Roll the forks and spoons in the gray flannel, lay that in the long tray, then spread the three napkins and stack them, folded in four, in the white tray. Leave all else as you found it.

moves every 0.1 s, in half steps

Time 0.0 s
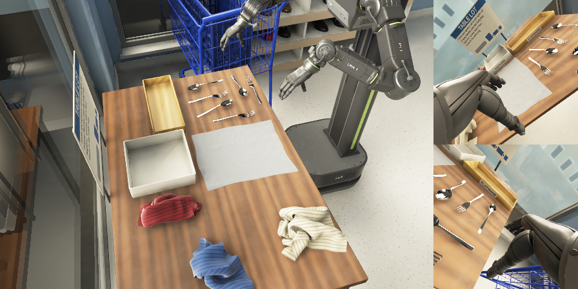C546 R513733632500600500403500475081t513490603i518589604m503589605r489590602l476588586e571703704 L567716524500600500597500525080t513510603i518411604m503410605r489410602l476412586e658695506

R502498501 L502498501
B502503500
B508510500
B516519500
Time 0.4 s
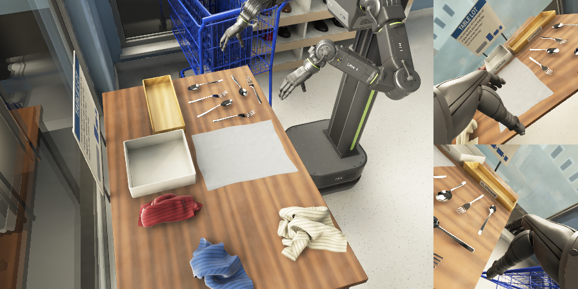C546 R512732630500600500403500475081t513490603i518589604m503589605r489590602l476588586e570703702 L567715522500600499597500525080t513510603i518411604m503410605r489410602l476412586e657695504

B525529500
R498502493 B532538500
B537545500
L501502496 B541549500
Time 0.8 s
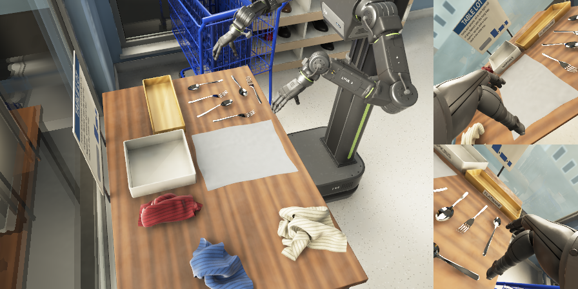C546 R503733610500600500403500475081t513490603i518589604m503589605r489590602l476588586e562703685 L557716502500600500597500525080t513510603i518411604m503410605r489410602l476412586e649695487

B543551500
B543552500
B541550500
B539546500
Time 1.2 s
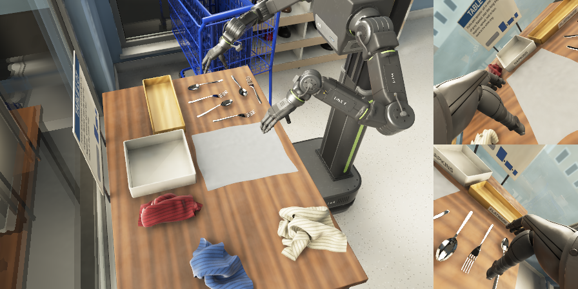C546 R491733585500600500403500475081t513490603i518589604m503589605r489590602l476588586e550703661 L545716477500600500597500525080t513510603i518411604m503410605r489410602l476412586e638695463

B534540500
B527533500
B519524500
B511513500
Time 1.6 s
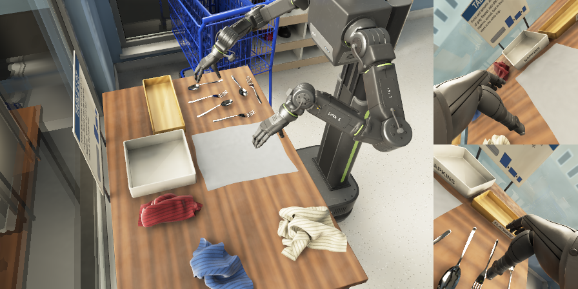C546 R484733570500600500403500475081t513490603i518589604m503589605r489590602l476588586e543703644 L538717462500600500597500525080t513510603i518411604m503410605r489410602l476412586e630695446

hold
hold
hold
hold
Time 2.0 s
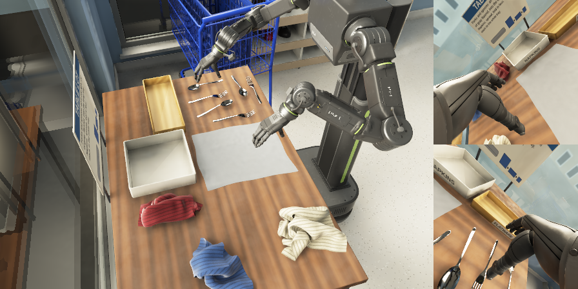C546 R484733571500600500403500475081t513490603i518589604m503589605r489590602l476588586e542703643 L539716463500600500597500525080t513510603i518411604m503410605r489410602l476412586e629695445

hold
hold
hold
hold
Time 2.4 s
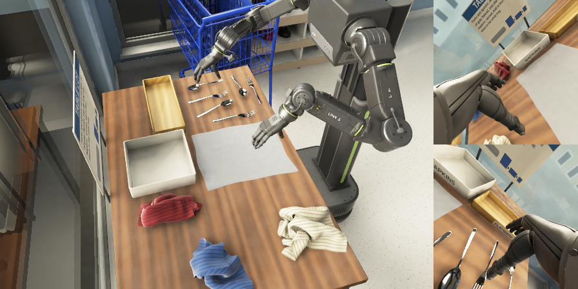C546 R484733570500600500403500475081t513490603i518589604m503589605r489590602l476588586e542703643 L538716462500600500597500525080t513510603i518411604m503410605r489410602l476412586e629695445

R509502505t500502501i500498501m500498500r500498500l500499501
R518504508t500507501i500493501m500492500r500492500l500495503e501492515
R535510514t500511501i500488501m500488500r500488500l500491504e504484531
R550516521t500512500i500488500m500488500r500488500l501491504e508478545
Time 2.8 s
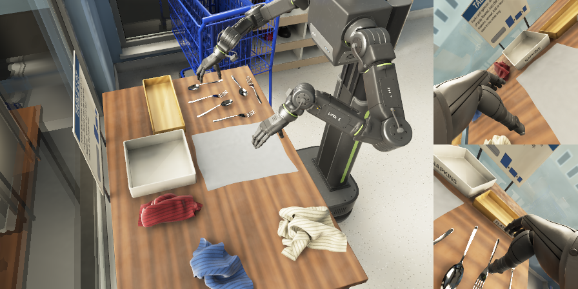C546 R487734572500600500403500475068t513498605i518579606m503580605r490580602l476581589e542702645 L538716462500600500597500525080t513510603i518411604m503410605r489410602l476412586e629695445

R566522530t500512500i500489500m500488500r500488500l501492503e513472555
R577528534t500512500i500489500m500488500r500488500l500491502e518468561
R583530536t500514500i500488500m500488500r500488500l500488501e525474559
R585530537t500513500i500489500m500488500r500488500l500487500
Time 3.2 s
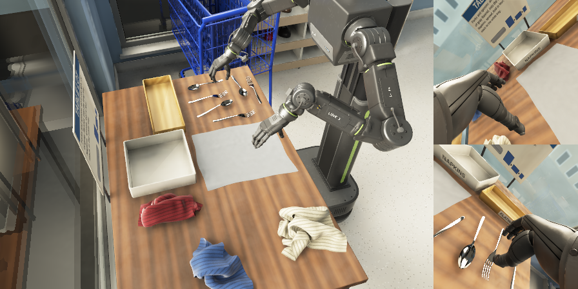C546 R500738577499600500403499475039t513514605i518565606m503565605r490565602l477568592e545698655 L538716463500600500597500525080t513510603i518411604m503410605r489410602l476412586e629695445

R587530537501498498500t500511500i500489500m500489500r500489500l500489500
R587530537t500503500i500494500m500495500r500495500l500495500
R585530537t500503500i500496500m500496500r500496500l500495500
R585530535t500502499i500497499l500497500
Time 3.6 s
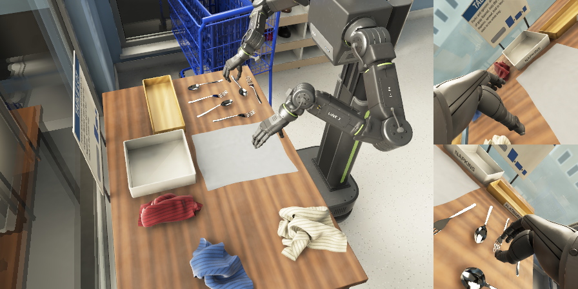C546 R514743583500600500403500474024t513521605i518557606m503557605r490557602l477559592e552697663 L538716463500600500597500525080t513510603i518411604m503410605r489410602l476412586e629695445

R585530535t501512497i500493498m500496499
R585532535t500501500i500499500m500499500
R581532535500498500500t501507498i500496499m500498499
R575532533t499496501i500503501m500501500
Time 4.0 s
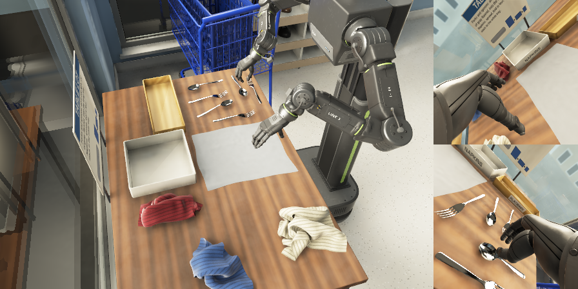C546 R527749588500600500403500474013t513527603i518552604m503555605r490556602l477558592e560696669 L538716463500600500597500525080t513510603i518411604m503410605r489410602l476412586e629695445

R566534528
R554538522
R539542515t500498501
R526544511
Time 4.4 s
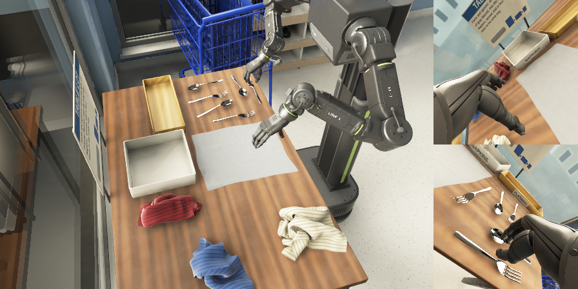C546 R536755592499600500404500473020t512523604i518555605m503556605r490556602l477558592e566696672 L538716463500600500597500525080t513510603i518411604m503410605r489410602l476412586e629695445

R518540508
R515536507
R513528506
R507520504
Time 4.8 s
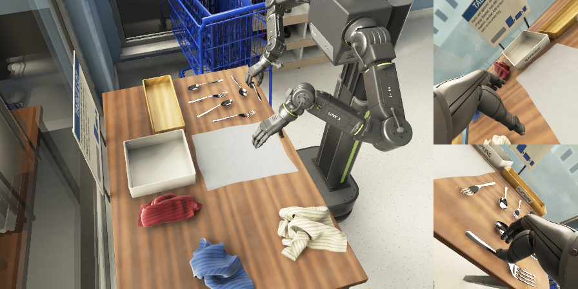C546 R538761593500600500404500473020t513523605i518555605m503556605r490556602l477558592e568698672 L538716463500600500597500525080t513510603i518411604m503410605r489410602l476412586e629695445

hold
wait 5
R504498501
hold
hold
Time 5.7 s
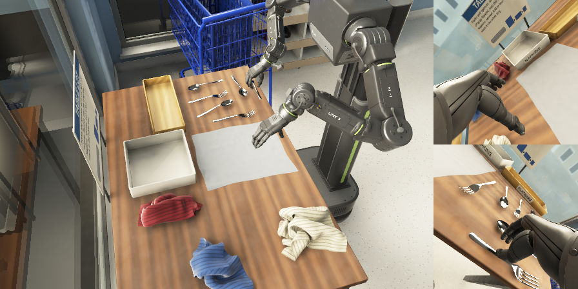C546 R538762593500600500404500473020t513523605i518555605m503556605r490556602l477558592e568698672 L538716463500600500597500525080t513510603i518411604m503410605r489410602l476412586e629695445

hold
hold
R503500505
R503500509
R503502516
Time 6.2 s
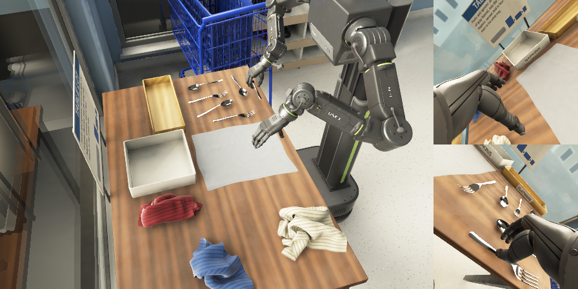C546 R539762594500600500404500473020t513523605i518555605m503556605r490556602l477558592e569698673 L538716463500600500597500525080t513510603i518411604m503410605r489410602l476412586e629695445

R503502522500502500500
R503504528
R504504531
R503506528
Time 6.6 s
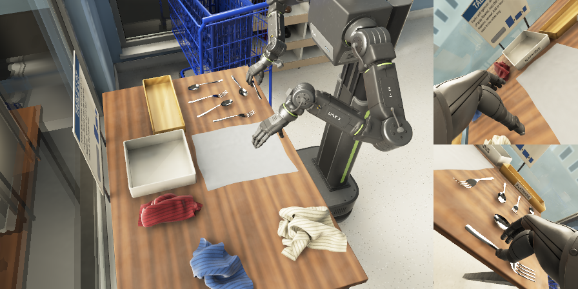C546 R539763598500600500403500474020t513523605i518555605m503556605r490556602l477558592e570695675 L538716463500600500597500525080t513510603i518411604m503410605r489410602l476412586e629695445

R503508524500502500500
R501512515
R501514509
R503516503
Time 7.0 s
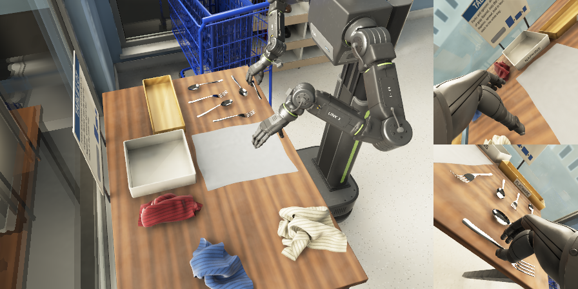C546 R539765601500600500403500475020t513523605i518555605m503556605r490556602l477558592e571693677 L538716463500600500597500525080t513510603i518411604m503410605r489410602l476412586e629695445

R502516501
R502512501
R502510501
hold
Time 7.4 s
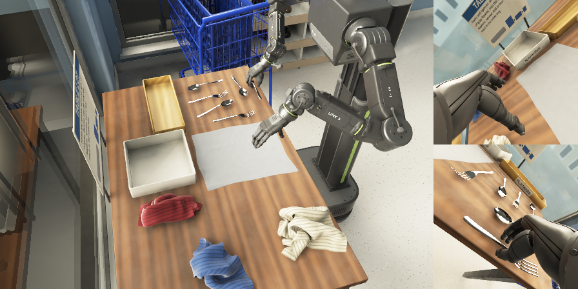C546 R539767600500600500403500475020t513523605i518555605m503556605r490556602l477558592e571694676 L538716463500600500597500525080t513510603i518411604m503410605r489410602l476412586e629695445

R502502501
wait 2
Rt500506500i500495500m500496500r500495500l500495500
hold
Ri500495500m500496500r500494500l500495500
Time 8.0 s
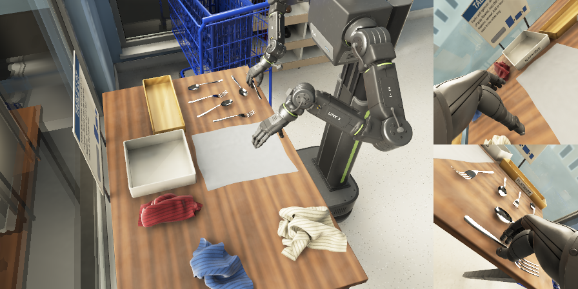C546 R539767600500600500403500475013t513527605i518552605m503553605r490552602l477554592e571694676 L538716463500600500597500525080t513510603i518411604m503410605r489410602l476412586e629695445

Rt500505500i500495500m500496500r500494500l500495500
Rt500505500i500495500m500496500r500494500l500495500
Rt500505500i500494500m500496500r500494500l500495500
Rt500500499i500497500m500495501r500499499l500495500
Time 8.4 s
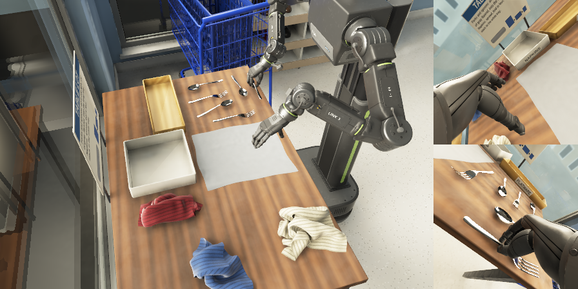C546 R539767600500600500403500475005t513530605i518547606m503548605r489547603l477548592e571694676 L538716463500600500597500525080t513510603i518411604m503410605r489410602l476412586e629695445

Rt500500499i500499499m500496500r500500499l500496500
Ri500500499m500495500
Rt501509498i500495499m500500499r500499500l501496500
Rt501515496i499491498m500499499
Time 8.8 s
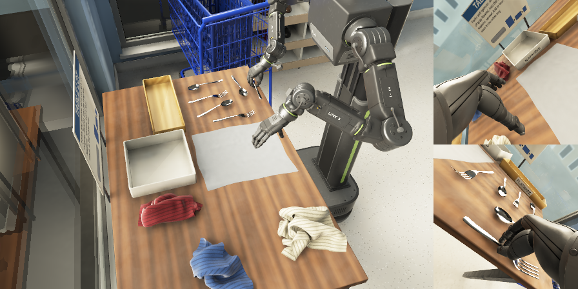C546 R539767600500600500403500475004t513529605i518546606m503545606r489547602l476544592e571694676 L538716463500600500597500525080t513510603i518411604m503410605r489410602l476412586e629695445

Rt502519494i499489497m500497498r500498499
Ri499490496m500496498
Rt501513495
Rt500506498i500495498m500499499
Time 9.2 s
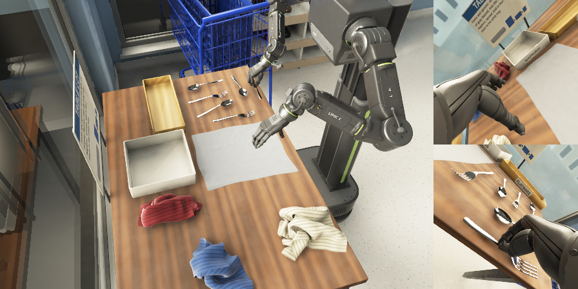C546 R539767600500600500403500475000t513536603i518544605m503545605r489545601l477541592e571694676 L538716463500600500597500525080t513510603i518411604m503410605r489410602l476412586e629695445

R501502503t501505498r500501501
R501498503t501507498i499495498
R501492503t501508497i499494497m501498499
R501484503t501509496i499493497r500499500
R500478500t501510496
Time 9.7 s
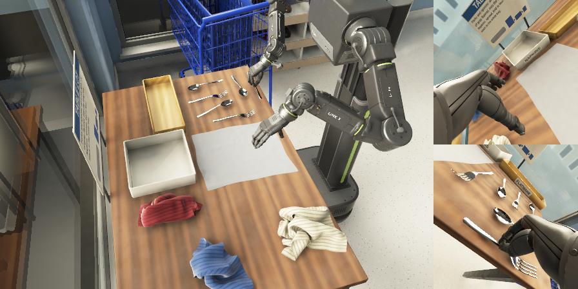C546 R539766601500600500403500475000t512537603i518544605m504544604r489546602l477541592e571693677 L538716463500600500597500525080t513510603i518411604m503410605r489410602l476412586e629695445

R499474497i499492497r500498499l500502500
R497472491t502510496m500498499
R494470487
R491468482
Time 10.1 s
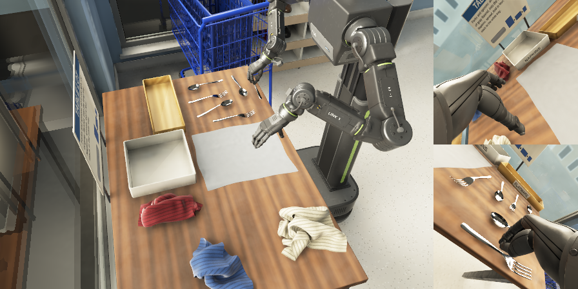C546 R539762600500600500403500475000t512538603i517544605m504544604r489544601l477543592e570692677 L538716463500600500597500525080t513510603i518411604m503410605r489410602l476412586e629695445

R490470480
R491474482
R494482487
R496488494
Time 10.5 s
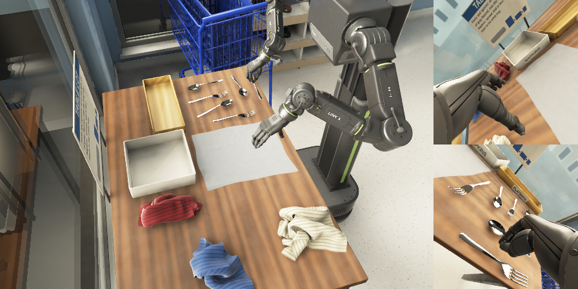C546 R537757596500600500403500475000t512538603i517544605m504544604r489544601l477543592e568693676 L538716463500600500597500525080t513510603i518411604m503410605r489410602l476412586e629695445

hold
hold
R502500501
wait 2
R503502503t502507497i500493497m500499500r500501500l499502500
R504504506t501499500i501500499m500504501r500506501l499507500
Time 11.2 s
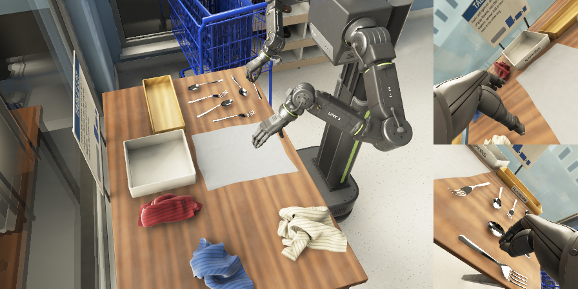C546 R537756596500600500403500475000t512538603i517544605m504544604r489544601l477544592e568693675 L538716463500600500597500525080t513510603i518411604m503410605r489410602l476412586e629695445

R507508511t501489502i501510501m500509501r500509501l499511500
R508510513t501486502i500513501m500511501r500509500l500510500
R509512518500502500500i500509500r500507500l500507500
R510514520l501505500
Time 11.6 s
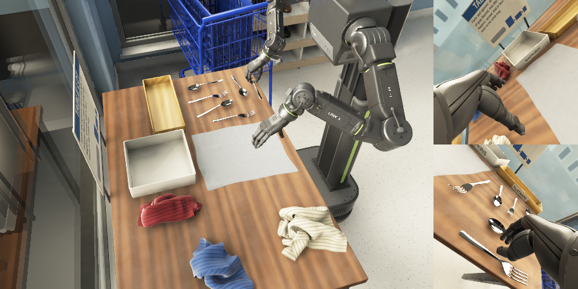C546 R537758598500600500403500475014t513527604i518554606m504553605r489553602l476554592e569692676 L538716463500600500597500525080t513510603i518411604m503410605r489410602l476412586e629695445

R510516520
R511516518500502500500
R508516515
R506518513
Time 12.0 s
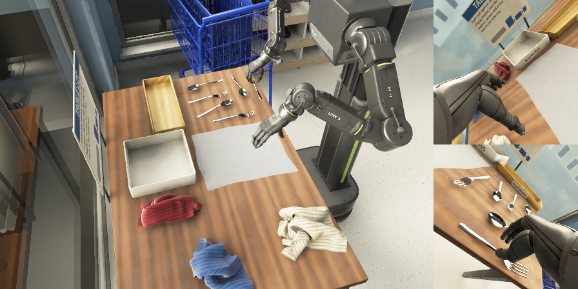C546 R539761601500600500403500476019t513524605i518555605m504556606r489556602l477558592e571691678 L538716463500600500597500525080t513510603i518411604m503410605r489410602l476412586e629695445

R506520508
R503520505
R502520501
R502520501
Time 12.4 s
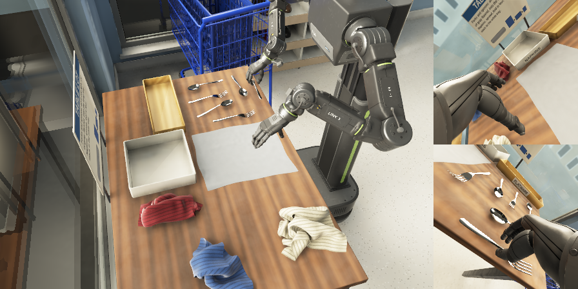C546 R539764602500600500403500477019t513524605i518555605m504556606r489556602l477558592e571692678 L538716463500600500597500525080t513510603i518411604m503410605r489410602l476412586e629695445

R502520501
R502518501
R502514501e495506496
R502510501
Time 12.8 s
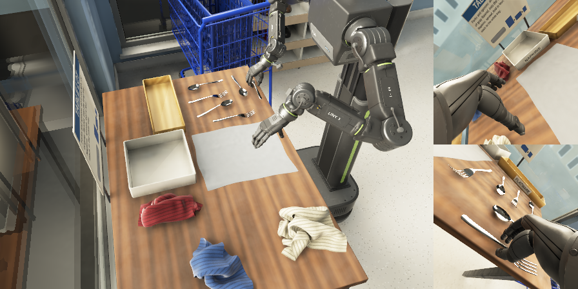C546 R539767602500600500403500476019t513524605i518555605m504556606r489556602l477558592e572693677 L538716463500600500597500525080t513510603i518411604m503410605r489410602l476412586e629695445

hold
hold
R502500501
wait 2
Rt500506500i500495500m500494500r500495500l500495500
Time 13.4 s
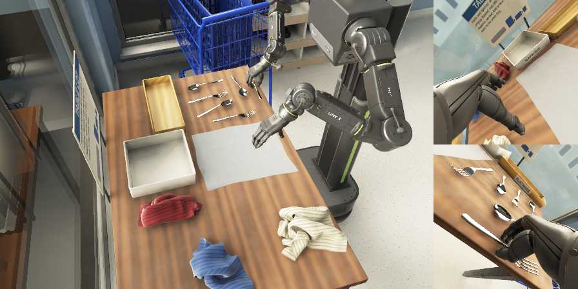C546 R539768602500600500403500477019t513524605i518555605m504556606r489556602l477558592e571694677 L538716463500600500597500525080t513510603i518411604m503410605r489410602l476412586e629695445

hold
Rt500506500i500495500m500494500r500495500l500495500
Rt500506500i500495500m500494500r500495500l500495500
Rt499505500i500495500m500494500r500495500l500495500
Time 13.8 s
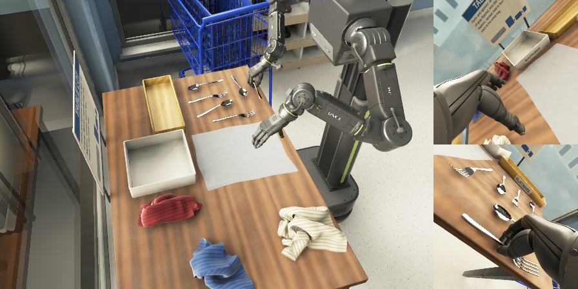C546 R539768602500600500403500476006t513530605i518549606m504548606r489549602l477551592e571694677 L538716463500600500597500525080t513510603i518411604m503410605r489410602l476412586e629695445

Rt500506500i500495500m500494500r500497500l500494500
Rt500504498i500498499m500499499r500499500l500493500
Rt500508497i499497498m500499498r500499500
Rt500510496i499496498
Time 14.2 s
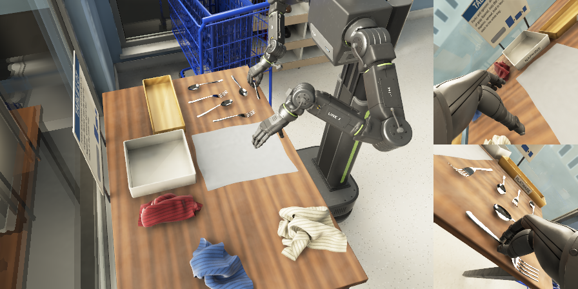C546 R539768602500600500403500476003t513531605i518548605m504546605r489548602l477544592e571694677 L538716463500600500597500525080t513510603i518411604m503410605r489410602l476412586e629695445

Rm500498499r501498499
Ri500495499
Ri500497499
hold
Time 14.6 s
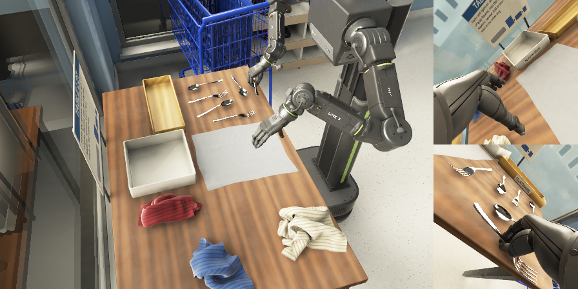C546 R539768602500600500403500477000t513537603i517545605m504544605r490546602l477543592e571694677 L538716463500600500597500525080t513510603i518411604m503410605r489410602l476412586e629695445

Re482492496
Re466482495
Rr499500500e454476491
Re451474490
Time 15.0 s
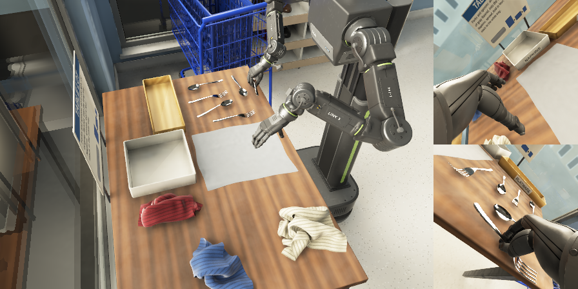C546 R539768602500600500403500476000t513537603i517545605m504544605r489546602l477543592e567692676 L538716463500600500597500525080t513510603i518411604m503410605r489410602l476412586e629695445

Re449474487
Re450474486
Rr501500500e451474484
Re450474479
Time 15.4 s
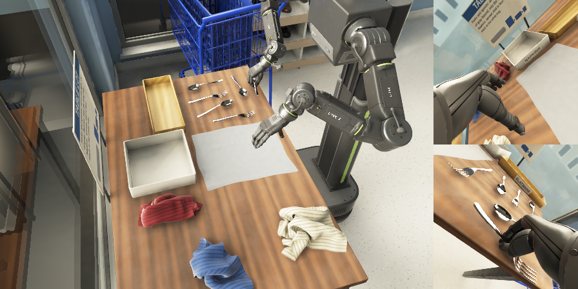C546 R539768602500600500403500477000t513537603i517545605m504544605r490546602l477543592e559687674 L538716463500600500597500525080t513510603i518411604m503410605r489410602l476412586e629695445

R502498501
R502496501e474484489
R502490501
R502484501
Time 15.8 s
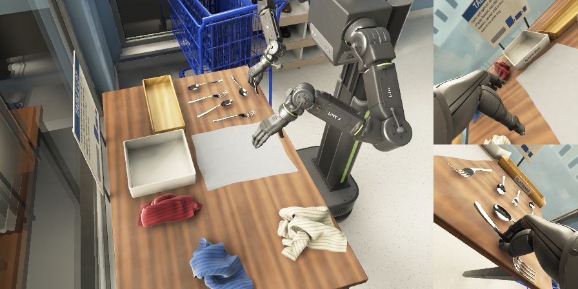C546 R539767602500600500403500476000t513537603i517545605m504544605r490546602l477543592e554684672 L538716463500600500597500525080t513510603i518411604m503410605r489410602l476412586e629695445

R502480501t501503499i500498499
R502476501t500501500i500499500
R499474497
R498470493l500501500
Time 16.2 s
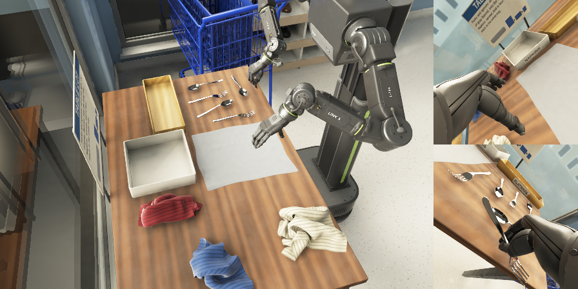C546 R539764602500600500403500477000t513536603i517546605m504544605r490546602l477543592e554683673 L538716463500600500597500525080t513510603i518411604m503410605r489410602l476412586e629695445

R496470486l500500499
R495466477l500499500
R492466466
R489462456l500501500
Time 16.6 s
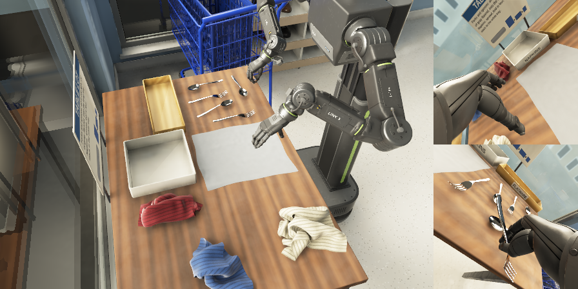C546 R538758598500600500403500477000t513536603i517546605m504544605r490546602l477542592e553682672 L538716463500600500597500525080t513510603i518411604m503410605r489410602l476412586e629695445

R489464446
R491470438e451514452
R494478435498500499500e430500431
R502488429496500499500e390462392
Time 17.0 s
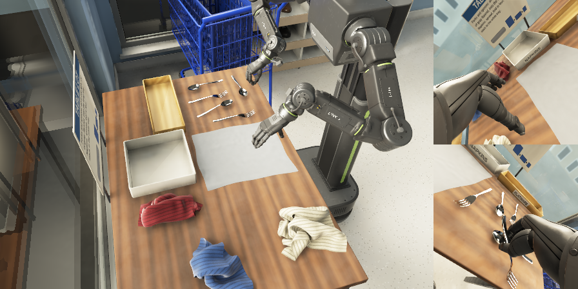C546 R536754587500600500403500477000t513536603i517546605m504544605r490546602l477544591e545684665 L538716463500600500597500525080t513510603i518411604m503410605r489410602l476412586e629695445

R501494439l500498500e359406340
R498494449502500501500e366384319
R492496447i500498499e397390310
R495496427t501503499e436426319
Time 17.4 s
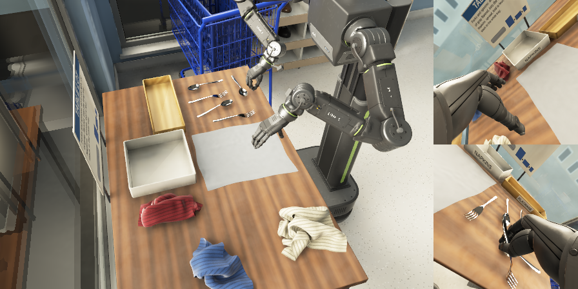C546 R536753577500600499403500477000t513536604i517545605m504544605r490546602l477542591e524670638 L538716462500600500597500525080t513510603i518411604m503410605r489410602l476412586e629695445

R500498405502500501500t501504499m500499500e464460336
R502498393i500497499e484484358
R503498389e497500381
R504500387500498500500t500504498e505510396
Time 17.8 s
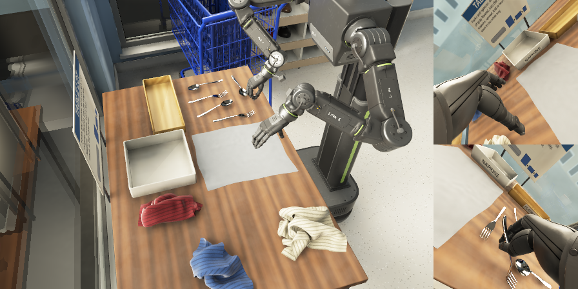C546 R536753559500600500403500477000t513537604i518545605m504544605r490546602l477542591e519665613 L538716462500600500597500525080t513510603i518411604m503410605r489410602l476412586e629695445

R505500390e510512406
R505500390
R503500389
R503500389e520514420
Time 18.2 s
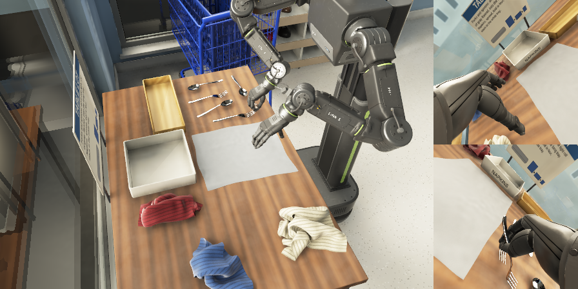C546 R536754540500600500403500476000t513537603i518545605m504544605r490546602l477542591e521667598 L538716462500600500597500525080t513510603i518411604m503410605r489410602l476412586e629695445

R502498391e526522422
R502498391l500501500e528536434
R504500392497498501500l500502500e531550445
R502500393e534552448
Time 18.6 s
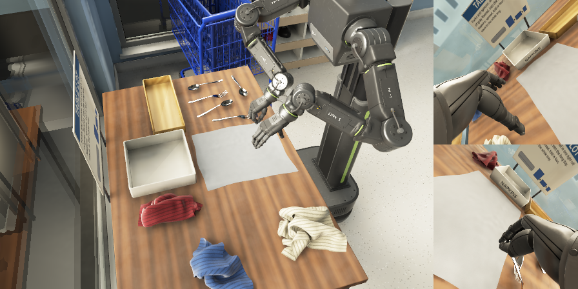C546 R536754522500600500403500475000t513537603i518545605m504544605r490546602l477543591e525672586 L538716462500600500597500525080t513510603i518411604m503410605r489410602l476412586e629695445

R501504401e536550449
R502508412t501504499e538550454
R501514429e535548463
R500518443e534550473
